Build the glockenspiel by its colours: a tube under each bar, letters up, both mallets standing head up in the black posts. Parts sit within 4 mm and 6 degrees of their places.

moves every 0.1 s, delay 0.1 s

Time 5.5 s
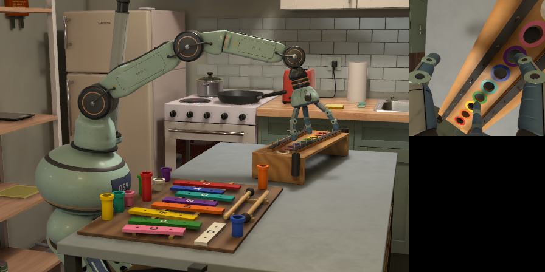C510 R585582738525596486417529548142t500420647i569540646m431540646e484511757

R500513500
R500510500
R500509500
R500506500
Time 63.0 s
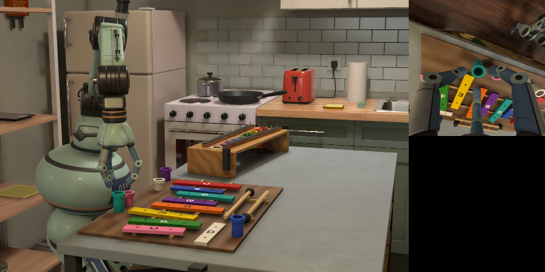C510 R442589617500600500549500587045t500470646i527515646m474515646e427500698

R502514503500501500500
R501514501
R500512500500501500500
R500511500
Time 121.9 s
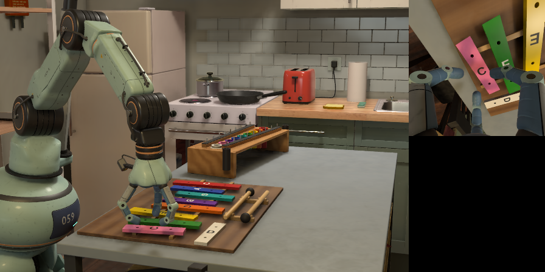C510 R467600572501600506594497534053t500466636i530517636m470517636e422496630

R501513502
R501515501
R500513500499501500500
R500511501
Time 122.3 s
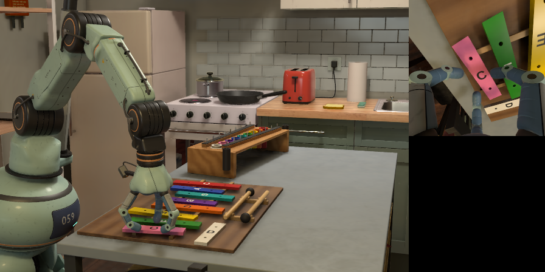C510 R468606572501600505594497534054t500466636i530518636m470517636e424498628

R500509501500500500500
R500506501
hold
hold
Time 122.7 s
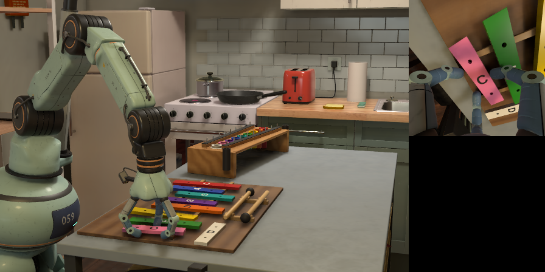C510 R468608573501600506594497534053t500466636i529517635m470517636e424499628

Rt500503498i495497498m505497496
Rt500501499i499499500m501500500
Rt500503499i496498499m504498499
Rt500505498i494497498m505497499
Ri494497497
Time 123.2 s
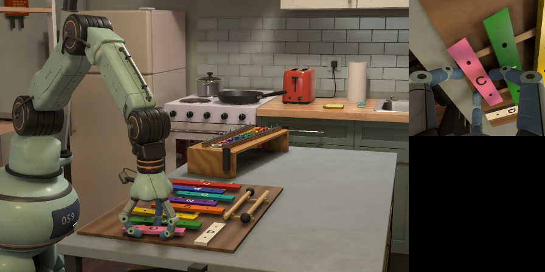C510 R468608573501600506594497534047t500468635i527515634m473516635e424499628

Rt500504497i495497496m505497496
Rt500505497i494496496m506497495
hold
Rt500507498i492495497m507498497
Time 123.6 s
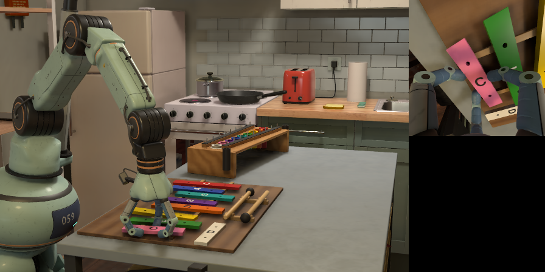C510 R468608573501600505594497534039t500472632i524514632m477512632e424499628

Rt500505499i491495497m506499499
Rm505500499
R500499500
R500496500
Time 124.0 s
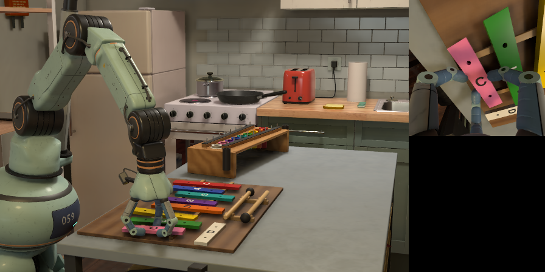C510 R468608573501600505594497534036t500475632i524515633m478511631e424499628

R500492500m505501499
R501489503500498500500
R502488508500495500500
R505488519500490500500
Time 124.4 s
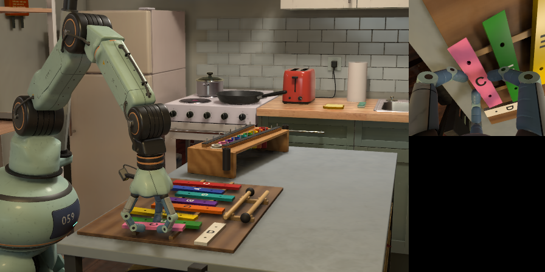C510 R468604574501600505593497537036t500475632i524515633m478511632e424497630

R508487529500485500500
R510487536500482500500i491494495m505502499
R510488538500481500500
R510489538500481500500
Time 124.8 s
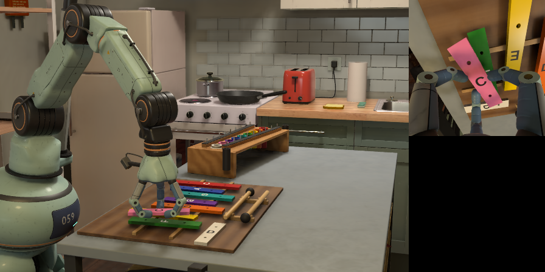C510 R471600586500600505583497556036t500475632i524515633m478511632e423490639

R510490539500481500500
R510491539500482500500
R510491539500481500500
R510491539500481500500
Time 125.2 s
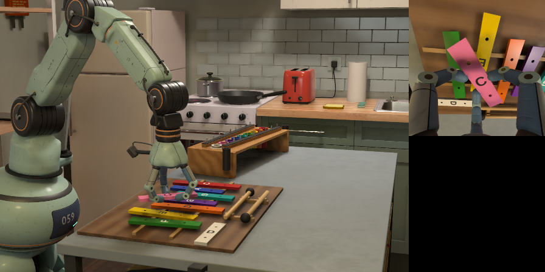C510 R476595603499600504564498577036t500475632i524514633m478512632e423484649

R511491539500481500500
R511491539500481500500
R510491539500482500500
R510492540501482500500
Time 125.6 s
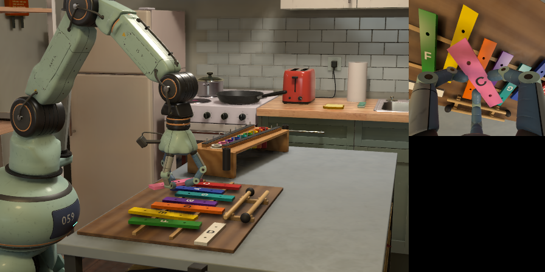C510 R481592620498600502539499592036t500475632i524514633m478512632e422480658

R510492540501481500500
R510492539500481500500
R510493539500481500500t500502499i490494494m505502499
R511493539501482499500
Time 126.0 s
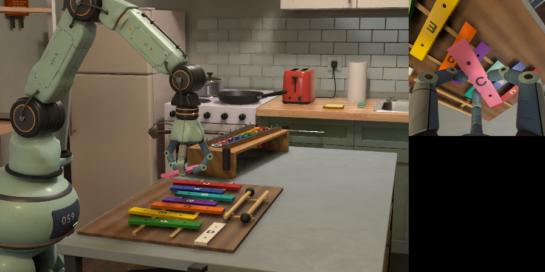C510 R485588637497600501511499599036t500475632i524514633m478512632e421477665

R510493539501482499500
R510493539500481500500
R510493540500481500500
R511493540500481499500
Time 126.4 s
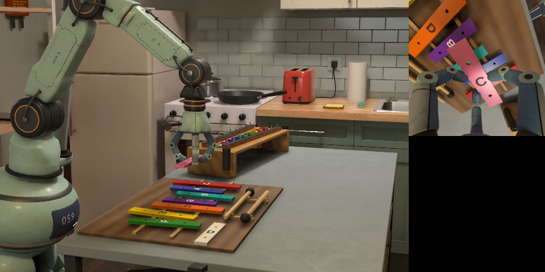C510 R490585654497600501483499599036t500475632i524514633m478512632e421476671

R510493539501482499500
R510493539501482500500
R510494540501481500500
R510495540500481500500
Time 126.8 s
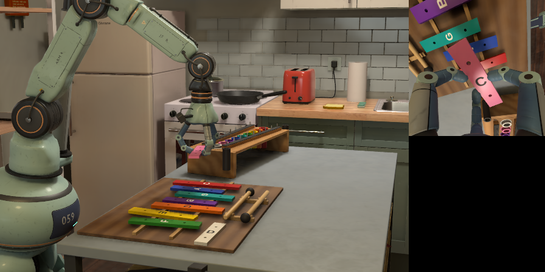C510 R494583671498600500457499590036t500475632i524514633m478512632e422476676

R510494540500481499500
R510494539501482499500
R510495540501481500500
R510496539501481500500
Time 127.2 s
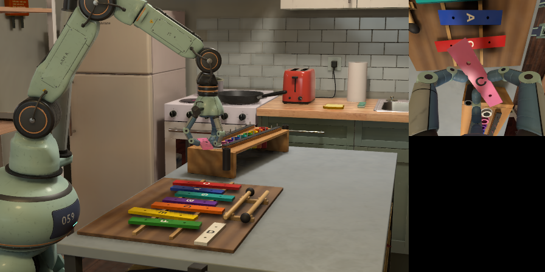C510 R499580690498600500430499572036t500475632i524514633m478512632e424478682

R510495540501481499500
R510496540501482499500
R510496540500482500500
R510497540500481500500
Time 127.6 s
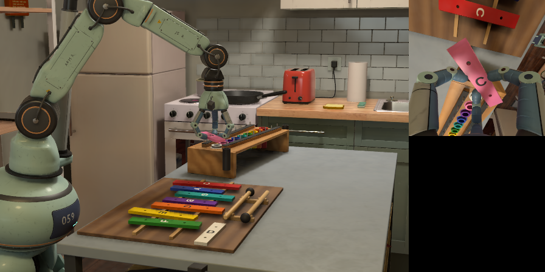C510 R503578705499600500415499553036t500475632i524514633m478512632e428481688

R510497540501481500500
R510498540501481499500
R510499539501481499500
R510501540501481500500
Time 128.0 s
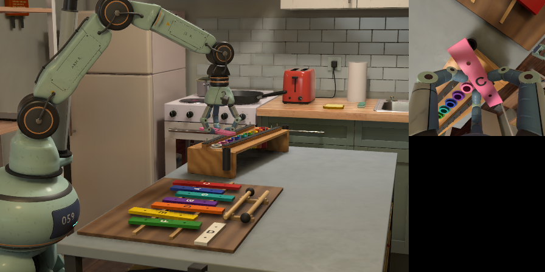C510 R508577723500600500403500526036t500475632i524514633m478512632e433485696

R509503537501483500500
R507506529501486499500
R504508518500490499500
R502506508500494500500
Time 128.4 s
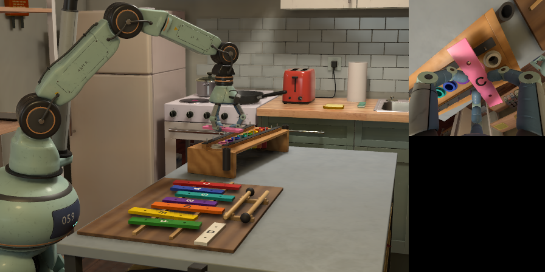C510 R512579737500600500400500503036t500475632i524514633m478512632e438491702

hold
hold
R500499500
hold
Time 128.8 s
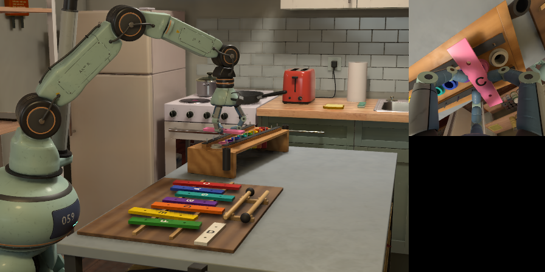C510 R512580738500600500400500499036t500475632i524514633m478512632e438491703

hold
hold
R500502498497500502500
R500505498494499504500
R500508500494498504500
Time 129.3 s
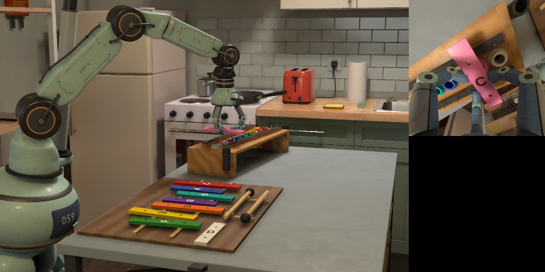C510 R512581737498600497400498499036t500475632i524514633m478512632e440493704

R500509500495499503500
R500509500
R500508500
R500509500
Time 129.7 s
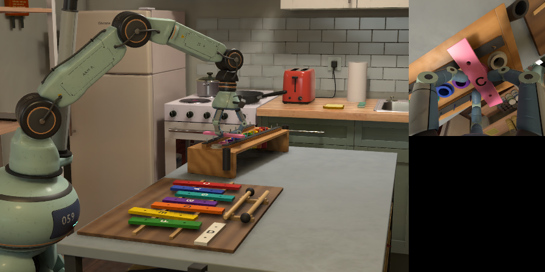C510 R512585737494599491400494498036t500475632i524514633m478512632e442496706

R500508500
R500505500
hold
hold
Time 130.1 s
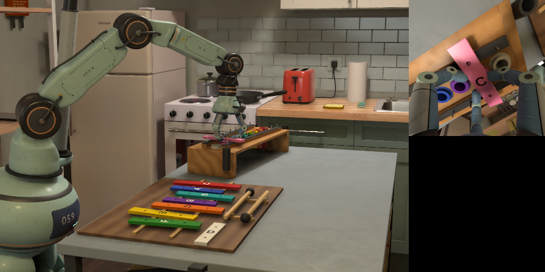C510 R512587737494599491400494498036t500475632i524514633m478512632e443497706

Rt500502500i493496496m504501499
Rt500501500i497498499m501500500
Rt500499500i501500500m499501500
Rt500497500i502501500m497502500
Rt500495500i503502501m496503500
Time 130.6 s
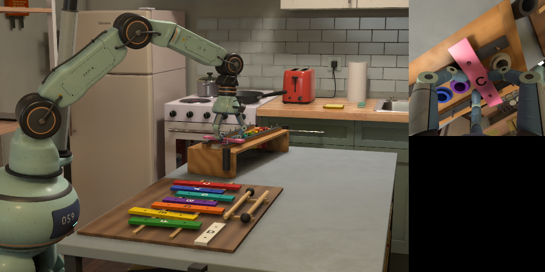C510 R512587737494599492400494498038t500474632i526515633m477512633e443497706

R500500500
hold
Ri500500499m498502500
R500499500t500497502i502501502m496503503
R500490500t500495503
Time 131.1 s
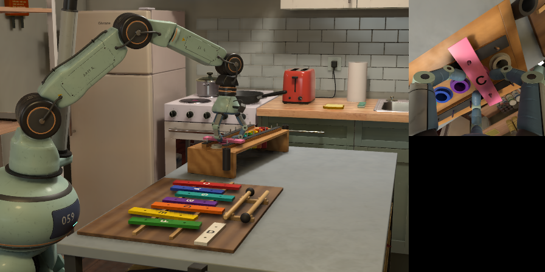C510 R512587737494599492400494498046t500470632i528517634m473515633e443497706

R500480497500501500500
R499477481500506500500t500498501i501500501
R498480463500510500500
R498487451500512500500
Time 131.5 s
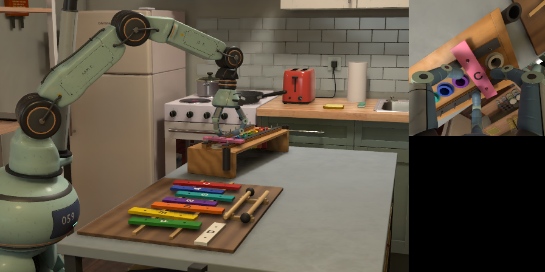C510 R512580732494599492400494504053t500466635i530518636m470517636e439492701

R497495447500513500500
R497500446500513500500t500500501
R498502445500513500500
R498504445500513500500t500499501
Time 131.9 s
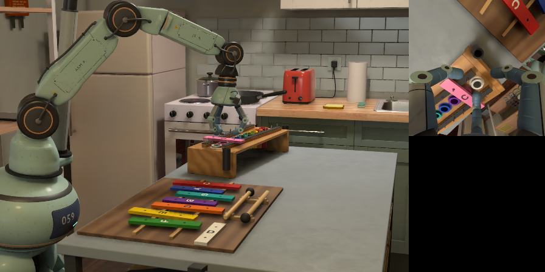C510 R510578709493600494403494523053t500466635i530518636m470517636e436487690

R497505445500513499500
R497506446500513499500
R497507447500513500500
R498507447499513500500
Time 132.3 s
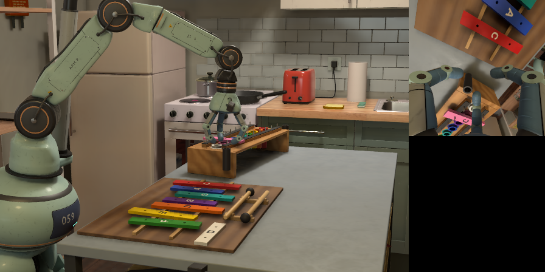C510 R509580686493600496409495541054t500465636i530518636m470517636e434485680

R498507447499513500500
R497508446500513500500
R497509446500513500500
R497509447499512499500
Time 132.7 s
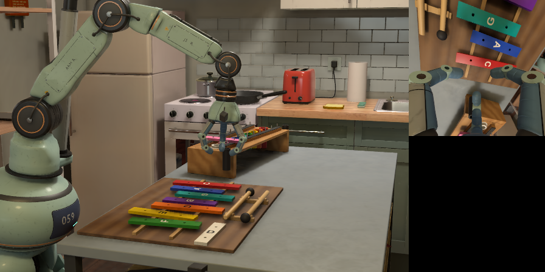C510 R507583663492600498419495559054t500465636i530518636m470517636e434486671

R497510447499513499500
R497510447499513500500
R497510446500513500500
R497510448500512499500
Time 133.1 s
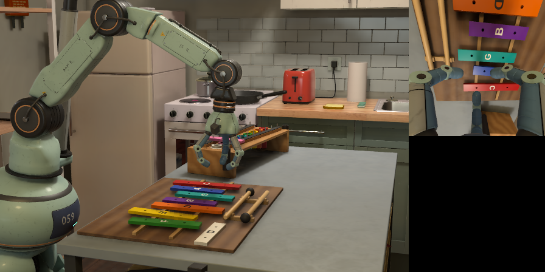C510 R506588640492600499432495573054t500465636i530518636m470517636e436489662

R497510446499513499500
R497511447499513500500
R497511448499512500500
R497511447499513499500
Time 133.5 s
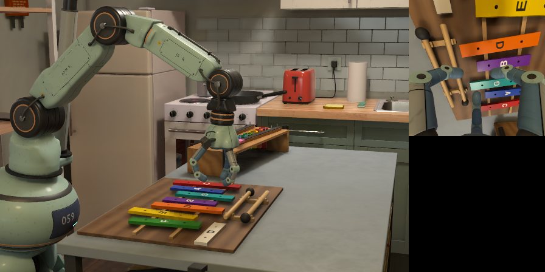C510 R504593613493600501449496586054t500465636i530518636m470517636e439496650

R497511448499513499500
R497512447499513499500
R497512447500513499500
R497512447500513500500
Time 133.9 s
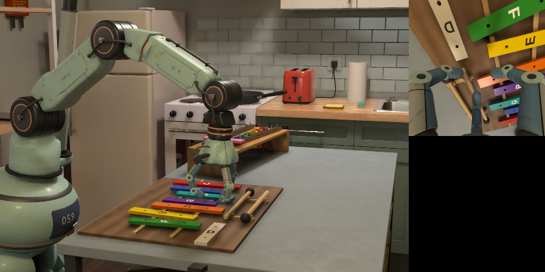C510 R503597594494600502465496594054t500465636i530518636m470517636e441507638

R497512450499512500500
R498510460499510499500
R498506472499507499500
R499503486
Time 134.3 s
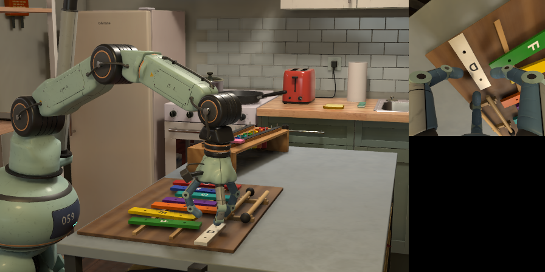C510 R502601574495600503481496598054t500465636i530518636m470517636e441520627

R500501495499501500500
R500500500
hold
hold
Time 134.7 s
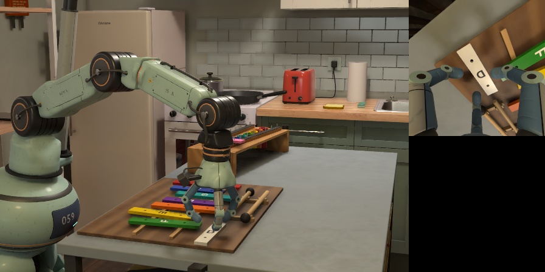C510 R501602572495600502483497598054t500465636i530518636m470517636e441521627

R502507501
R503514501
R502515501499501500500
R500512501
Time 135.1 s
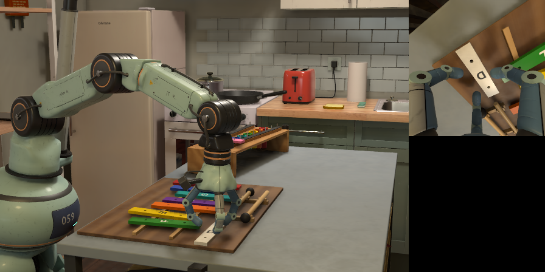C510 R502606572495600502483497598054t500465636i530518636m470517636e442523627

R499510501
R499510500
R500506500
R500505500
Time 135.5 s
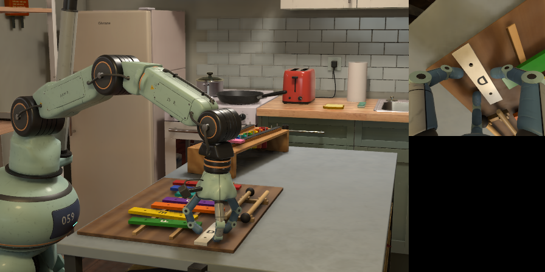C510 R502609572495600501484498599054t500465635i530518636m470517635e442524627

Rt500511497i490494496m510494497
Rt500503499i497498499m503498499
Rt500504499i495497498m505497498
Rt500500499i497498499m503498499
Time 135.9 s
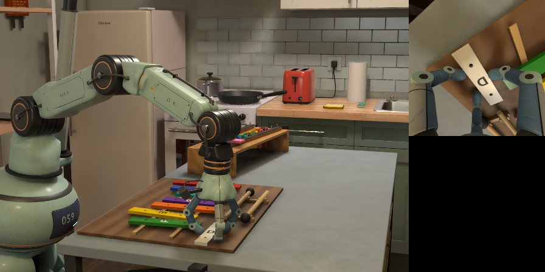C510 R502610572495600501484498599042t500471633i526515635m475514633e443524627

hold
Rt500504497i494497495m506497496
Rt500505498i494497495
Rt500507498i492496495m507497497
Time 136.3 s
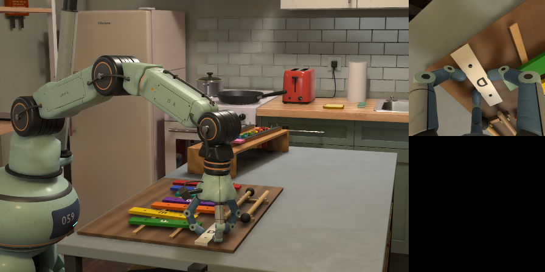C510 R502610572495600501484498599039t500472632i525514633m477512631e443524626

hold
R500498500i492495497
R500494500m505500499
R500489501500501500500
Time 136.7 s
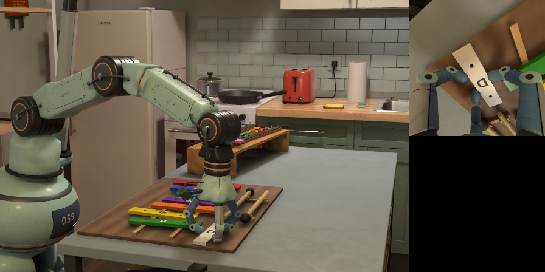C510 R502610572495600501484498599036t500475632i525515632m479509631e443524627

R500485503500502500500
R500481512500506500500
R500476527500511500500m505502499
R501474540500515499500
